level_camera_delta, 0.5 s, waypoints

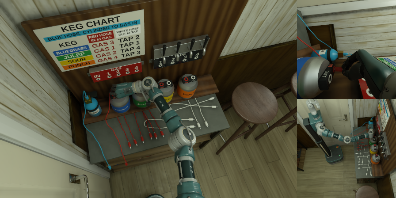R -191 1006 517, -65 62 44, -72 -32 -61, 0, tips 14 36 124, 24 50 125, 6 52 125, -10 41 61, -21 40 55. Base. Camera 2057, 0 91 42, 100 0 0

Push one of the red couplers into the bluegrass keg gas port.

R500507501500501498500t501508498i500498499m500496499r501499501l500500500 B500500500
